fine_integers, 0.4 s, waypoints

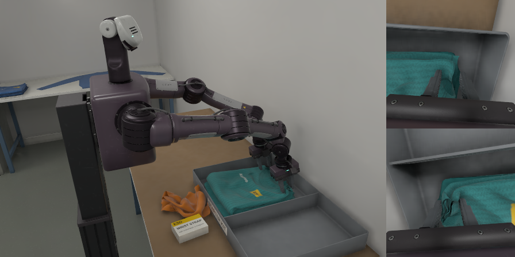R 673 -91 863, 20 0 -98, -98 3 -20, 34. L 678 105 863, 20 0 -98, 98 -2 20, 34. Base. Camera -8 -1034 1645, 26 88 -40, 95 -31 -5
67324,-9130,86275,-20840,21442,-2146,3394,67839,10492,86278,21397,20867,2131,3425,0,0,0

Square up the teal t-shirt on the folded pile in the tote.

70121,-9021,86741,-20343,20903,-3127,3393,70668,10515,86825,20929,20411,2962,3425,-8,9,0
